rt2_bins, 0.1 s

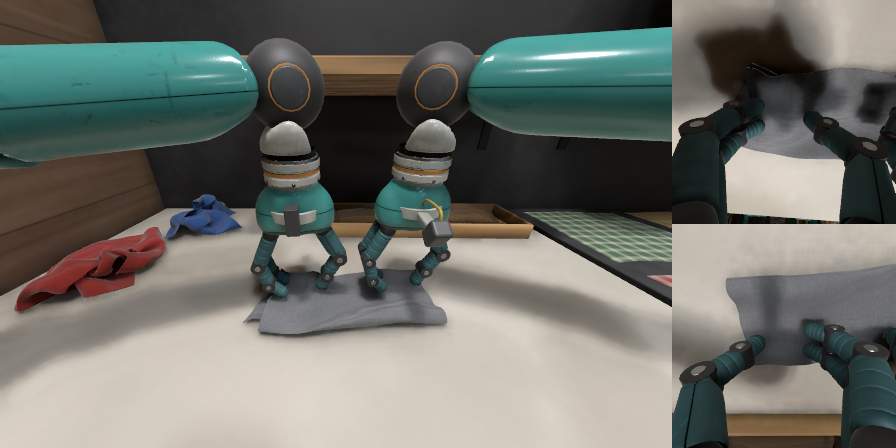R 464 -91 37, 6 2 -100, -7 100 1, 37, tips 0 -27 145, 12 27 147, -12 26 146. L 455 48 36, 7 1 -100, 7 -100 0, 38, tips 0 28 146, 12 -27 146, -12 -27 146. Base. Head 0 25. Camera 200 0 245, 91 0 -42, 0 -100 0

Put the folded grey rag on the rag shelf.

0 128 128 125 128 128 128 181 128 128 128 128 128 128 128 128 128 128 128 125 128 128 128 178 128 128 128 128 128 128 128 128 128 128 128 128 128 128
